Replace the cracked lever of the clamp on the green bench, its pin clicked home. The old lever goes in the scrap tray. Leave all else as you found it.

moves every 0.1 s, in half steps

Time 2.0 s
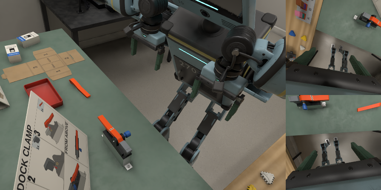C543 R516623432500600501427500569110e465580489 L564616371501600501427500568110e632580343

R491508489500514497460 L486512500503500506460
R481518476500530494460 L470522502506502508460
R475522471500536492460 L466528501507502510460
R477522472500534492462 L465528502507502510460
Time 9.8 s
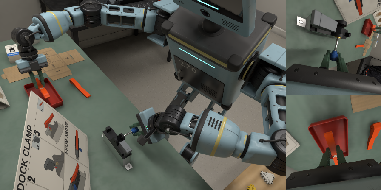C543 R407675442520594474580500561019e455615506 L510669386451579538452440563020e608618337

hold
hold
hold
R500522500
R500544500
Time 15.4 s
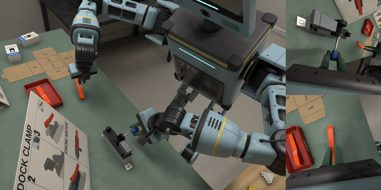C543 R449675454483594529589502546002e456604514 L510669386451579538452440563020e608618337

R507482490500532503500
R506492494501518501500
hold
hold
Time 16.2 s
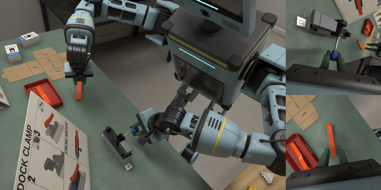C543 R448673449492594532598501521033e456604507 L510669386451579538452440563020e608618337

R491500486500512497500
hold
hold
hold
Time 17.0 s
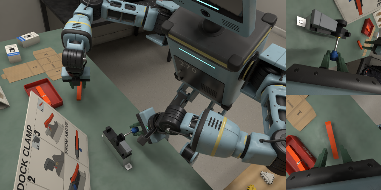C543 R446680450495594533599500516040e455606507 L510669386451579538452440563020e608618337

R496552518
R498538514
R497526509
R499514504
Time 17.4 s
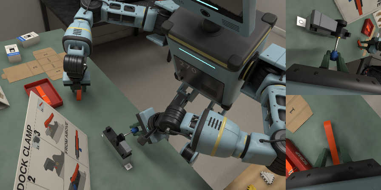C543 R446688453495594533599500516040e455610508 L510669386451579538452440563020e608618337

hold
hold
R500500500500500500460
hold
hold
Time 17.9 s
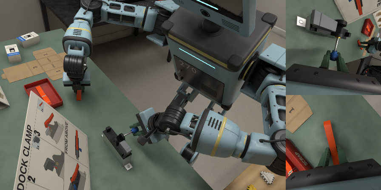C543 R446688453495594533599500516020e455611508 L510669386451579538452440563020e608618337

hold
hold
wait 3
R501474501500514503500e500482503
R503448500500528503500
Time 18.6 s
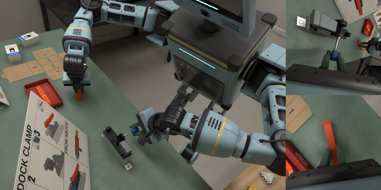C543 R446686453495594533599501512019e455609509 L510669386451579538451440563020e608618337

R504440496500534503500
R506450494500536503500
R508462491502536504500
R511470488503536503500
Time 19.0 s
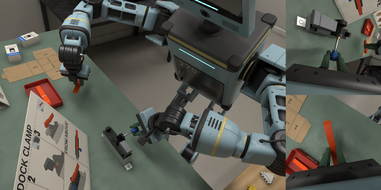C543 R447675452501594533599504485019e455605509 L510669386451579538452440563020e608618337

R512476484501536501500
R512482481501536501500
R512484481503536503500
R515486481503536503500
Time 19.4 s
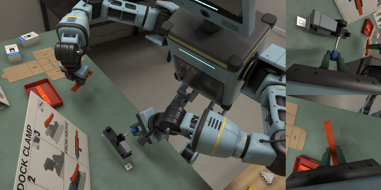C543 R450670448509594533591506459019e456604505 L510669386451579538452440563020e608618337

R515486481500536503500
R512486481500536503500e501490487
R512486481503536503500e502486486
R514486480503536503500
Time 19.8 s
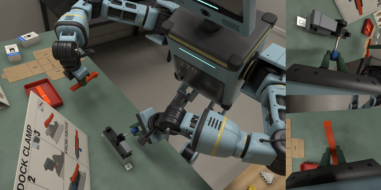C543 R453667444516594531576509435019e456602503 L510669386451579538451440563020e608618337

R515488481501536501500
R514484480501536501500
R514486480503536500500
R514486480503536500500
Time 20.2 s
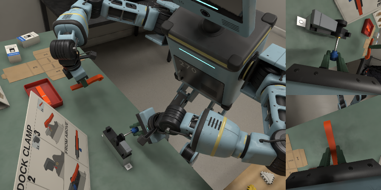C543 R456664440522594527555511417019e456601500 L510669386451579538452440563020e608618337

R514486480501536501500
R512486478503536503500
R514486480504536501500
R514486480503536500500
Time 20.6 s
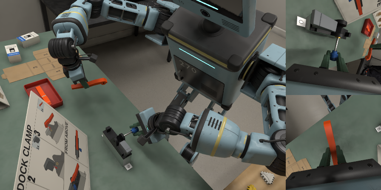C543 R459661435528593522530514405019e456600499 L510669386451579538452440563020e608618337

R514486480503536500500
R514486480503536500500e503488494
R512486478503536500500e503488494
R514486477503536500500e503490497
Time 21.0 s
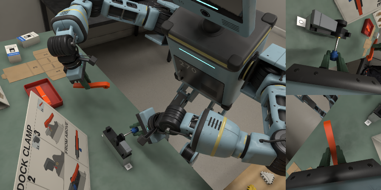C543 R462658430533593516502516401019e457598498 L510669386451579538452440563020e608618337

R515486476504536498500
R516488474504536498500
R519488468503536500500
R520488464503536500500
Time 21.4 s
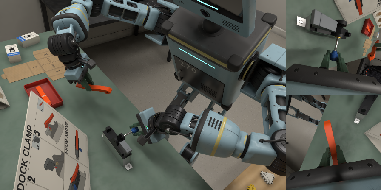C543 R465655424536593509475518405019e457597496 L510669386451579538452440563020e608618337

R523490458501536499500
R526492453501536499500
R535494443503536497500
R541494431503536497500
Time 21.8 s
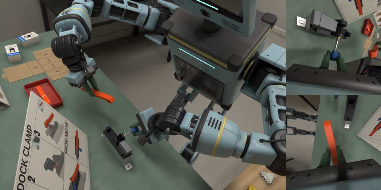C543 R470654416538592501453520414019e459595491 L510669386451579538452440563020e608618337

R548498418503536497500e517484444
R550500413501538499500e520486439
R552504414501536499500e523490436
R548510421501532499500e523498436
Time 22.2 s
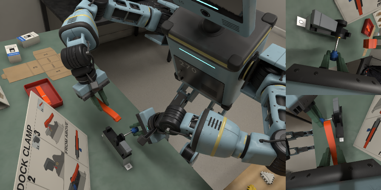C543 R482654395538592491429523433019e463592477 L510669386451579538452440563020e608618337

R531524447501522499500
R515534473500512500500
R503526491
hold
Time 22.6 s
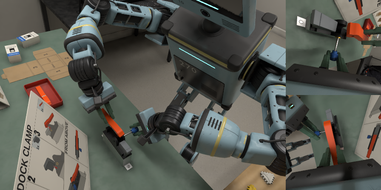C543 R487659388537592488422523441019e465594471 L510669386451579538451440563020e608618337

hold
hold
hold
R499506501500500497500
R497512503
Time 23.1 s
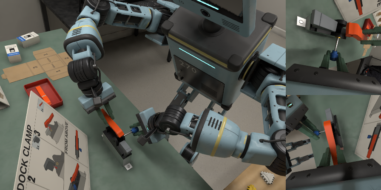C543 R487660388538592487423524441019e465595471 L510669386451579538452440563020e608618337

R497514500
R499510499
R497504497
R494502497
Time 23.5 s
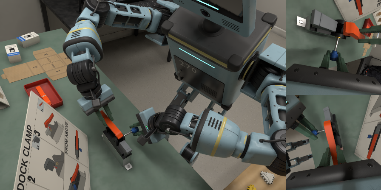C543 R486662388538592487423524441019e464596471 L510669386451579538452440563020e608618337

R497502497492500509500
R499504499486500517500
R500504500485500522500
R501508501485502522500
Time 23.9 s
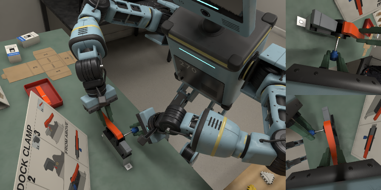C543 R486663387526594478421508440019e464593474 L510669386451579538452440563020e608618337

R501512501488502516500
R501514501492500509500
R501518501
R501518501
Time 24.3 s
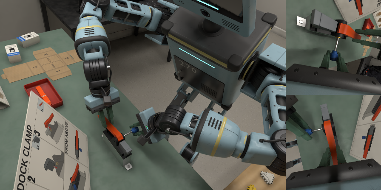C543 R486666388521594473420501440019e464592476 L510669386451579538452440563020e608618337

R500514500
R500508500
R500504500
hold
hold
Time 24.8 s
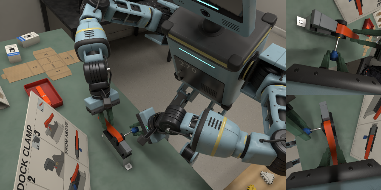C543 R486668388521594474420501440019e463593476 L510669386451579538452440563020e608618337

R500500500501500501517 L499500499
L497500497
L494500497
L491500495
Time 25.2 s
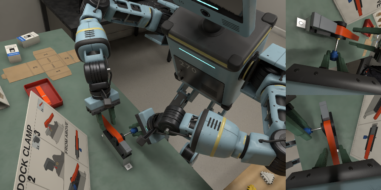C543 R486668388520594474420501440036e464592475 L509669385451579538452440563020e608618338

L490500493
L490500493
L491500495
L488500492
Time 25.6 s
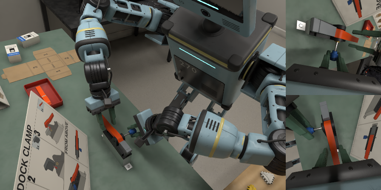C543 R486668388520594474420501440036e464592475 L508669384451579538451440563020e607619338

R500502500 L487500490
L488500492
L487500490
L486500489
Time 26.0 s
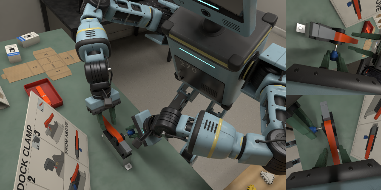C543 R486668388520594474420500440036e464592475 L506669383452579538451440563020e605619338

L483500486
L481500485
L484500488
L486498489
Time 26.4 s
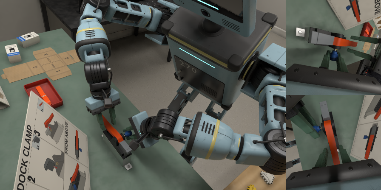C543 R486668388520594474420501440036e464592475 L504669381452579538452440563020e604620339

L486498489
L484498488
L484498488
hold
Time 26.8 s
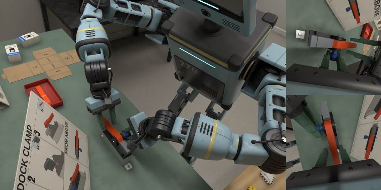C543 R486668388520594474420500440036e464592475 L503669380452579538451440563020e603620339

hold
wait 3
R494504497
hold
hold
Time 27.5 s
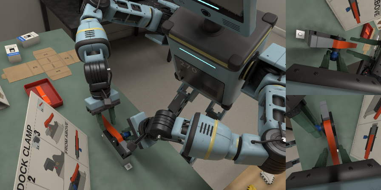C543 R486668388520594474420500440036e464593475 L503669380452579538451440563020e603620339

L488498492
L496498496
L501498501
L503498503
hold
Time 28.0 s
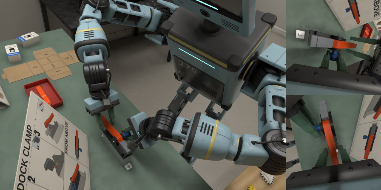C543 R485669387520594474420501440036e464593475 L503669380451579538451440563020e603620339

hold
L501500501
hold
hold
hold
L500500500
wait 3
R500500500500500500514 L500500500500500500530
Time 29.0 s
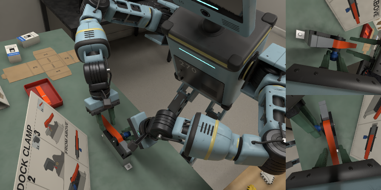C543 R486668388520594474420501440036e464593475 L503669380451579538452440563020e603620339

hold
hold
hold
R499492501 L504494498
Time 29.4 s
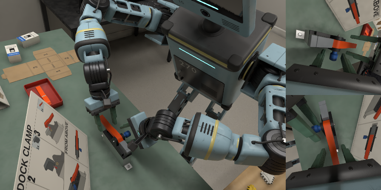C543 R486668388520594474420501440050e464593475 L503669380451579538452440563050e603620339

R493466510 L520470488
R486436520 L535444475
R482416527 L542426468
R478410532 L540420464e542462490
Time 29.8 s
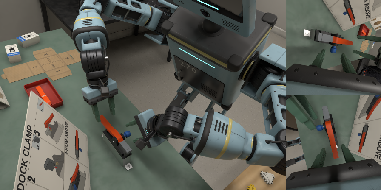C543 R483656391520594474420500440050e463588481 L509659376451579537452439563050e611616337

R474416533 L533420465e539460493
R477430530 L525430471
R486460517 L512460484
L503488494
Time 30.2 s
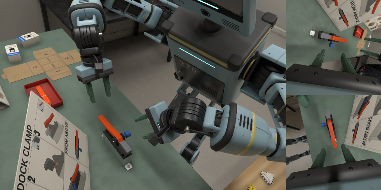C543 R478642397520594474420500440050e463583489 L515644370451578538452439563050e617609336

hold
hold
L500500500
hold
R501500501
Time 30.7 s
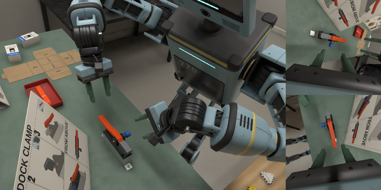C543 R478642397520594474420501440050e463583489 L515644370451579538452439563050e617609336

R504498501
hold
hold
hold
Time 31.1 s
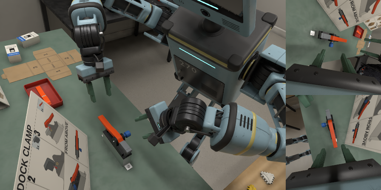C543 R479641397520594474420501440050e463583489 L515644370451579538452439563050e617609336

hold
hold
hold
hold
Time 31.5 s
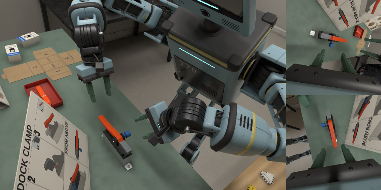C543 R479641397520594474420501440050e463583489 L515644370451579538452439563050e617609336

hold
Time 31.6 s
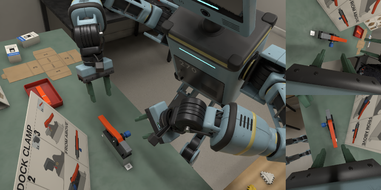C543 R479641397520594474420501440050e463583489 L515644370451579538452439563050e617609336

hold
hold
hold
hold
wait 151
done
